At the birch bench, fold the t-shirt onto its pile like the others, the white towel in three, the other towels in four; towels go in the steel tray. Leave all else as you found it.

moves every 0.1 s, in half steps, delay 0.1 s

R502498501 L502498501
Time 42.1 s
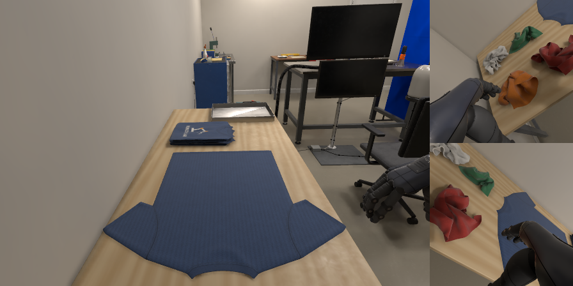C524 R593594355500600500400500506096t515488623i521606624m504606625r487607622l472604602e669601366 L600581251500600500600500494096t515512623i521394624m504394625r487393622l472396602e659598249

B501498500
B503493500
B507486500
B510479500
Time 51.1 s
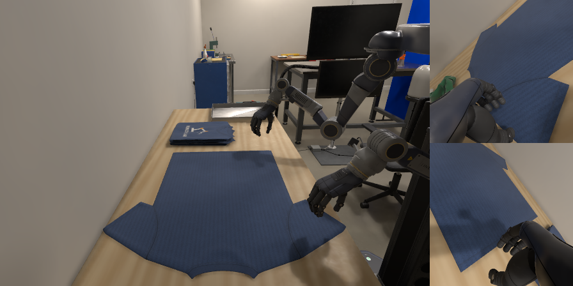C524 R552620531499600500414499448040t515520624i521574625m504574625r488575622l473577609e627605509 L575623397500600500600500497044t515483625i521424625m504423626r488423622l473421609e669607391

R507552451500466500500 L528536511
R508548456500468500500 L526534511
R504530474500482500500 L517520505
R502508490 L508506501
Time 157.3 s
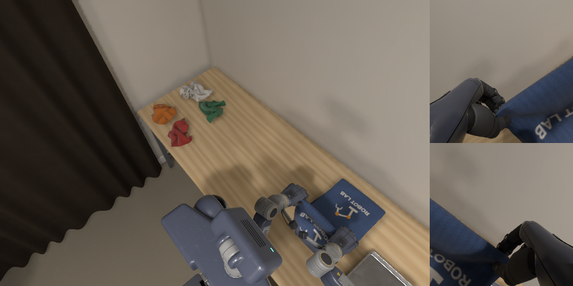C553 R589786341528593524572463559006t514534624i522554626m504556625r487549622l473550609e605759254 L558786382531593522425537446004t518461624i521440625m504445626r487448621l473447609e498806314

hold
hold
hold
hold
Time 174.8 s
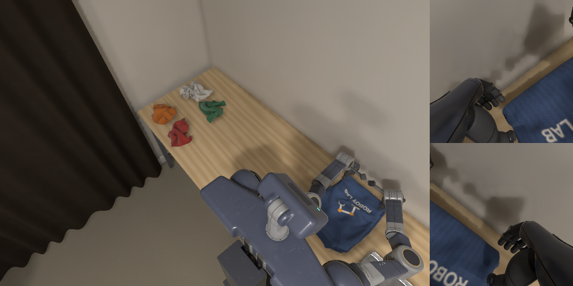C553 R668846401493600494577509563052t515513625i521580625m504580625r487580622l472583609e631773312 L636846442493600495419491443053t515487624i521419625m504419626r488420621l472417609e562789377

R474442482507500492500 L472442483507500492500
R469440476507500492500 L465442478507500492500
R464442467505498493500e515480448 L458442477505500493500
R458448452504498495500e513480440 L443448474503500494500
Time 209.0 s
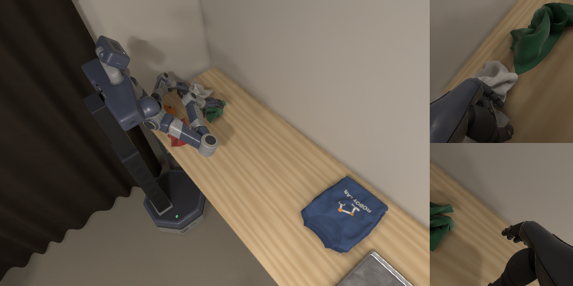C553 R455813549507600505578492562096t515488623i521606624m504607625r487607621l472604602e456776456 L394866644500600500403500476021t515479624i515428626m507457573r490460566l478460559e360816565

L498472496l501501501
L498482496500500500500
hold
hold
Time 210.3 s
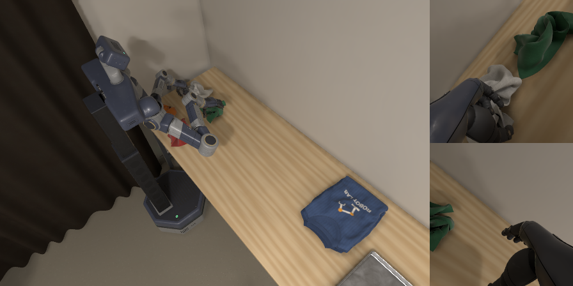C553 R455813549507600505578492562096t515488623i521606624m504607625r487607621l472604602e456776456 L393861643502600502405502469018t515476625i515430626m507457574r490460566l479461560e358817561

L497486495508468489500t500495500i500505500
L497486495508468489500t500496499i500505499l500500499
L499488494509468491500t500498500i500503500
L499490494507470492500t500498499i500504499
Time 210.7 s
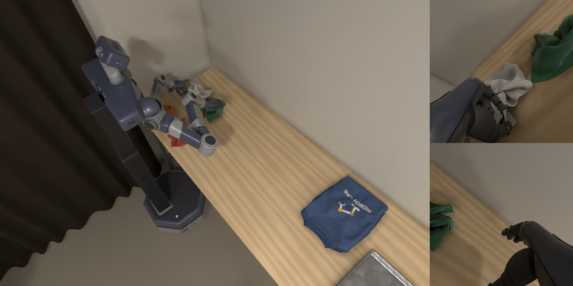C553 R455813549507600505578492562096t515488623i521606624m504607625r487607621l472604602e456776456 L394858642509599509416512448008t515470624i515437625m507457574r490460566l479461560e357815549

L499490494507470492500t501494498i501507498m500500498r500499498l500499498
L497490495508470489500t500500501i500499500m499500500r500499500l500500501
L496490493508470489500t500501501l500500501
L496490493507468492500r500500501
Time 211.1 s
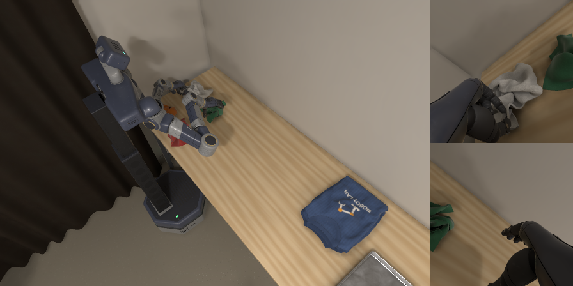C553 R455813549507600505578492562096t515488623i521606624m504607625r487607621l472604602e456776456 L394856641513598517431522431004t515468624i516440625m506457573r490460565l479461559e364808539

L499490494507468492500t500501500
L498492496509470491500
L498496496510470492500
L498500496511470494500
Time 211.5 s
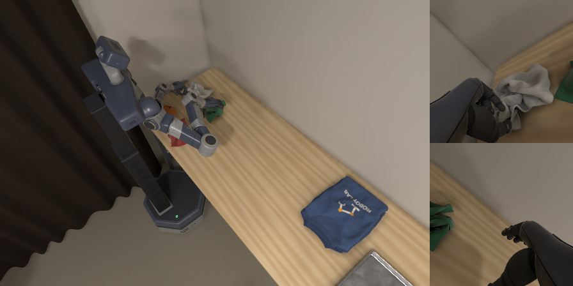C553 R455813549507600505578492562096t515488623i521606624m504607625r487607621l472604602e456776456 L394854641515595526451530418008t515469624i515437625m506457574r490460566l478461560e370799531

L499504498511470496500
L498508501512468498500
L498510501512468498500
L499510503513470499500
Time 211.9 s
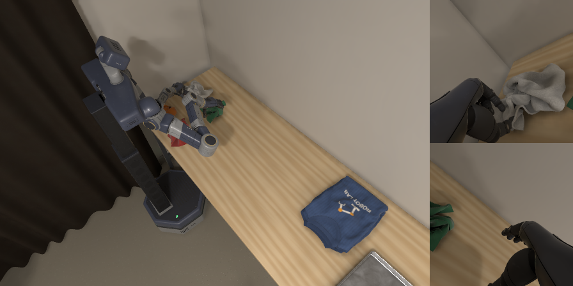C553 R455813549507600505578492562096t515488623i521606624m504607625r487607621l472604602e456776456 L394855641510592537472539412008t515470624i515437625m506457574r490460566l478461560e373793526

L499508503513470499500
L499508503512470498500
L499510503512470498500
L497510504514468497500
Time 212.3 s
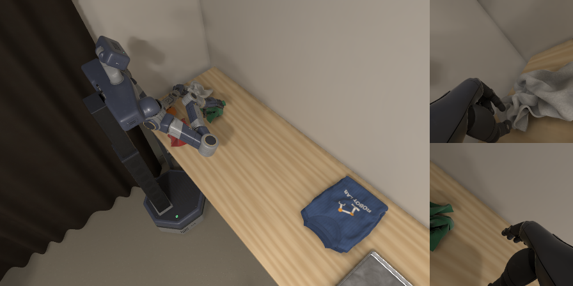C553 R455813549507600505578492562096t515488623i521606624m504607625r487607621l472604602e456776456 L394857642501588547493547412008t515470624i515437625m506457574r490460566l478461560e377790527

L497510504514468497500
L497512504513470499500
L498514508511474499500
L495518512506484499500
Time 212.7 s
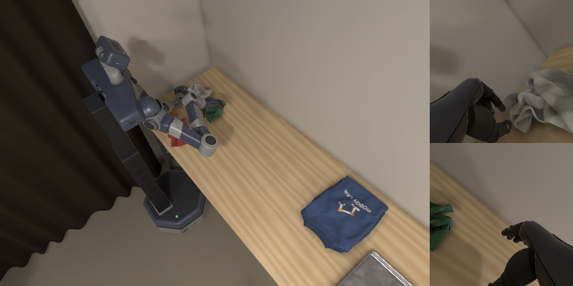C553 R455813549507600505578492562096t515488623i521606624m504607625r487607621l472604602e456776456 L394860643490583555514556418008t515470624i515437625m506457574r490460566l478461560e380791532

L494520515
L493524516
L494524517500500500500
L495514512
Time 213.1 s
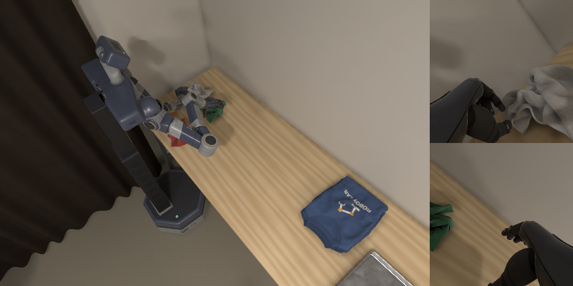C553 R455813549507600505578492562096t515488623i521606624m504607625r487607621l472604602e456776456 L392865646488582556517557420008t515470624i515437625m506457574r490460566l478461560e380795536

L497504504
hold
hold
L497506504
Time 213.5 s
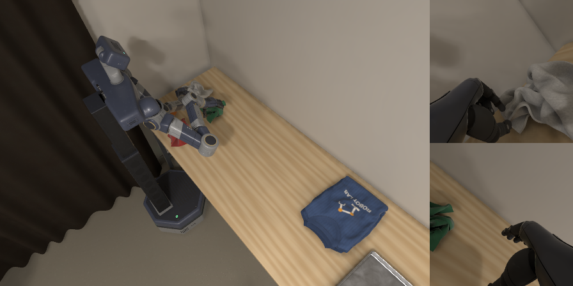C553 R455813549507600505578492562096t515488623i521606624m504607625r487607621l472604602e456776456 L392866647488582556518558420008t515470624i515437625m506457574r490460566l478461560e379795537

L498514508
L497516511
L497514511
L499516510
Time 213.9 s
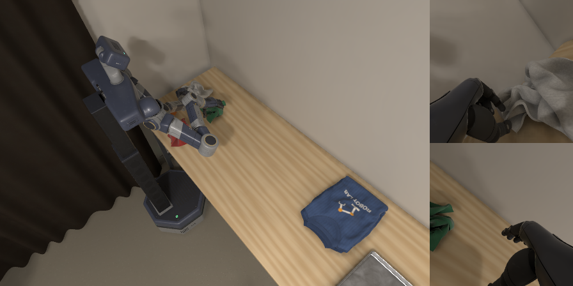C553 R455813549507600505578492562096t515488623i521606624m504607625r487607621l472604602e456776456 L392869649488582556517557420008t515470624i515437625m506457574r490460566l478461560e379797540

L499514510
L498508505
hold
L497500499
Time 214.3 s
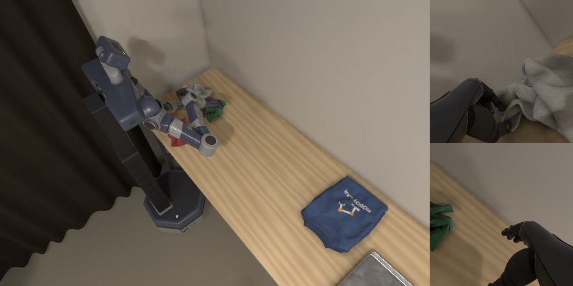C553 R455813549507600505578492562096t515488623i521606624m504607625r487607621l472604602e456776456 L393871650488582556517558420008t515469624i515437625m506457574r490460566l478461560e379799542

hold
Lt500496500i500503500
Lt500495500i500504500
Lt500495500i500505500
Lt500495500i501505500
Lt500496500i501505500
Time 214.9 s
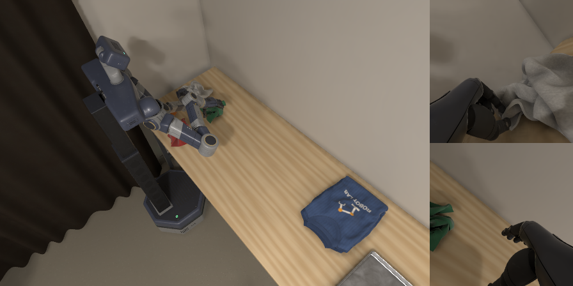C553 R455813549507600505578492562096t515488623i521606624m504607625r487607621l472604602e456776456 L393871650488582556517558420000t515464624i516441626m506457574r490460566l478461560e379799542

Lt500496500i501505500
Lt500495500i501506500
Lt500495500i501506500
Lt500493500i501507499
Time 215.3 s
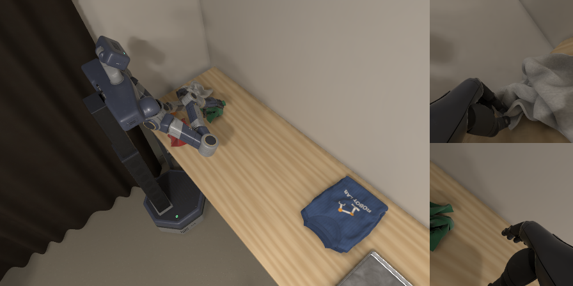C553 R455813549507600505578492562096t515488623i521606624m504607625r487607621l472604602e456776456 L393871650488582556517558420000t515462625i517445627m506457574r490460566l478461560e379799542

Lt500492499i501508498
Lt500494498
Lt500489496i501512496m501500499r500500498l500500498
Lt501484494i502517494m501500497r500500497l501500497
hold
Lm500500497r500500497l501499497
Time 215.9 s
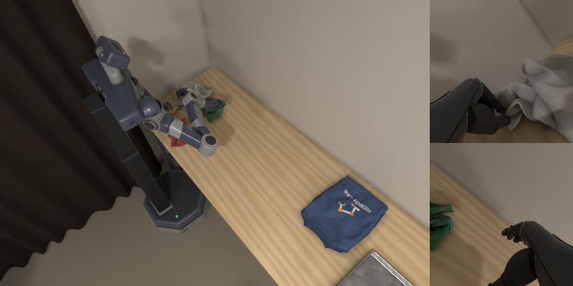C553 R455813549507600505578492562096t515488623i521606624m504607625r487607621l472604602e456776456 L393871650488582556517557420000t515461626i516446626m507457572r490460564l479461558e379799542

Lm500500497r500500497
Lm500500497l501500498
Lm500500497r500500497l500500498
Lm500500497l500500498
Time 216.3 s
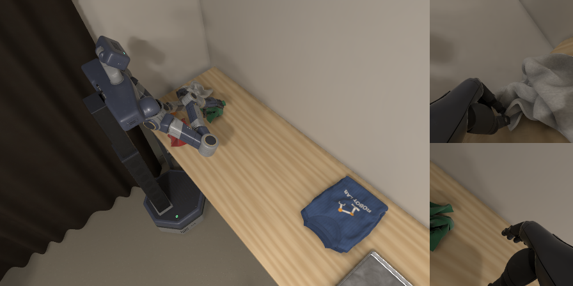C553 R455813549507600505578492562096t515488623i521606624m504607625r487607621l472604602e456776456 L393871650488582556517557420000t515461626i516446626m507457568r490460561l479460555e379799542

Lm500500497r500499497l500500498
Lm500500497l500499498
Lr500499498
Lm500499498
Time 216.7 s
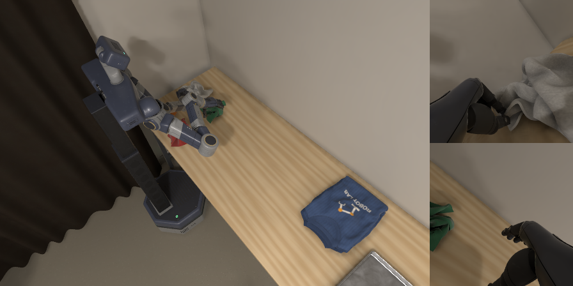C553 R455813549507600505578492562096t515488623i521606624m504607625r487607621l472604602e456776456 L393871650488582556517558420000t515461626i516446626m507456564r490459557l479459552e379799542

Lr499499499l500499499
Lm500499499
Lm500499499r499499499
Lr500499499
L497498499
L500486496
L500472491
L499464487
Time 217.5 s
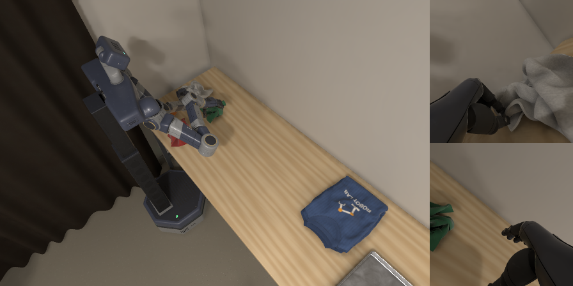C553 R455813549507600505578492562096t515488623i521606624m504607625r487607621l472604602e456776456 L393869649488582556517557420000t515461626i516446626m507455563r490457556l478458551e379797540

L499464487
L500466488
L499468489
L499480494
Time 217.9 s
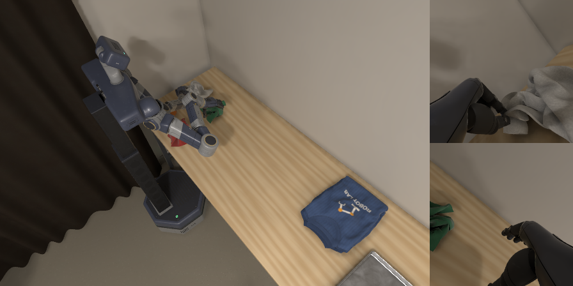C553 R455813549507600505578492562096t515488623i521606624m504607625r487607621l472604602e456776456 L393861646488582556517557420000t515461626i516446626m507455563r490457556l478458551e381792535

hold
hold
hold
hold
L498472501500506500500
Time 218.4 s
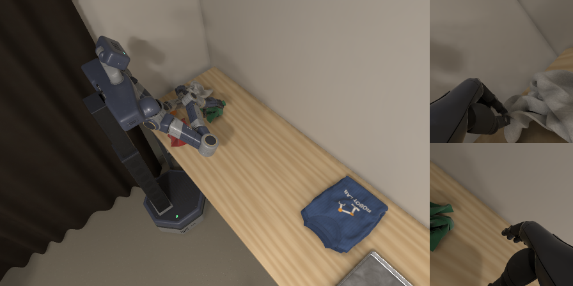C553 R455813549507600505578492562096t515488623i521606624m504607625r487607621l472604602e456776456 L393860646488582556517557420000t515461626i516446626m507455563r490457556l478458551e381791534

L500444500499512498500
L502434499499514498500
L500436500500512500500
L501436502500512500500
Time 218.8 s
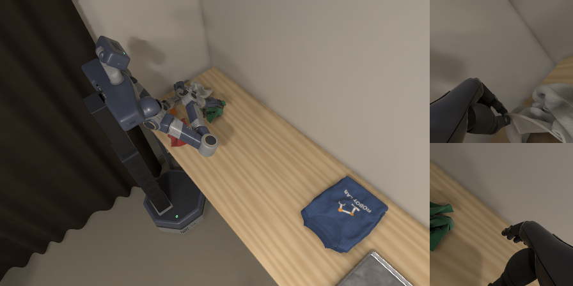C553 R455813549507600505578492562096t515488623i521606624m504607625r487607621l472604602e456776456 L394847646493582557510557418000t515461626i516446626m507455563r490457556l478458551e382785528

L501436502500514500500
L501436502500514500500
L502436504502514499500
L502436504502514499500
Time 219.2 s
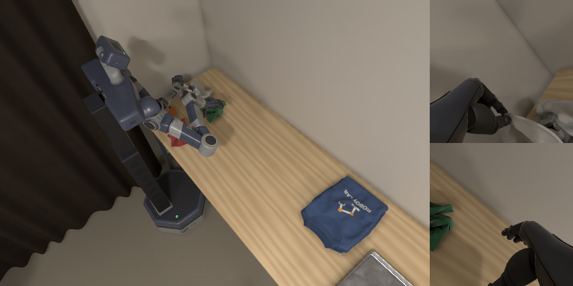C553 R455813549507600505578492562096t515488623i521606624m504607625r487607621l472604602e456776456 L396833647499582557502557418000t515461626i516446626m507455563r490457556l478458551e383779524

L502436504502516499500
L502436504504516498500
L501438506504516500500
L501438506504516500500
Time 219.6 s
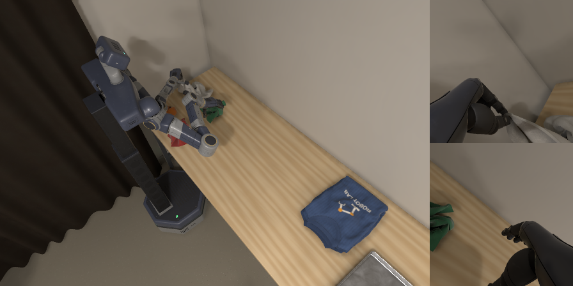C553 R455813549507600505578492562096t515488623i521606624m504607625r487607621l472604602e456776456 L397819647506581558492559419000t515461626i516446626m507455563r490457556l478458551e383774522

L501436506502518499500
L503436505502518499500
L501436506504516498500e516478509
L501438506504516498500e520476512
